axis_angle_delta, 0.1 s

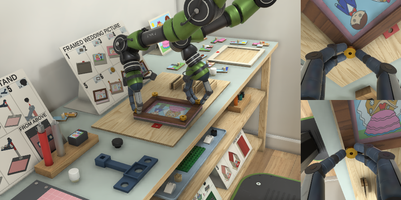R 341 105 51, 1 0 -100, 100 -9 1, 16, tips 0 -18 144, 12 15 146, -12 15 146. L 521 250 51, 0 -1 -100, -71 70 -1, 16, tips 0 17 144, 12 -16 146, -12 -15 146. Base. Camera -168 1282 684, 47 -77 -44, -87 -49 -8

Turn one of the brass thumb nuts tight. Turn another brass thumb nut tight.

right position: 0.1 0.2 0.0; rotation: 0.01 0.01 -1.00 37.5; gripper: 0.1; thumb: 0.0 0.9 -0.3; index: 0.0 -0.6 -0.2; middle: 0.0 -0.5 -0.2
left position: 0.1 0.1 0.0; rotation: 0.03 -0.01 -1.00 37.5; gripper: 0.1; thumb: 0.0 -0.8 -0.2; index: 0.0 0.6 -0.2; middle: 0.0 0.6 -0.1
base: 0.0 0.0 0.0
